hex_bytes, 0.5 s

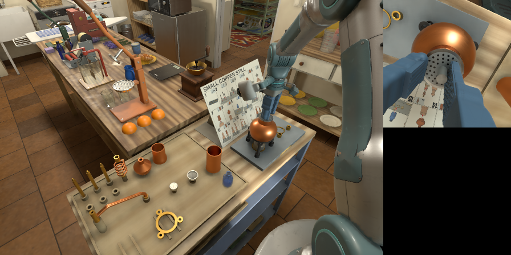R 283 532 678, 0 100 -1, -71 -1 -71, 25. Base. Camera 738, -2 66 75, 100 3 0

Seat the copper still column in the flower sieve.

7C48645F1800800800B7A800800800
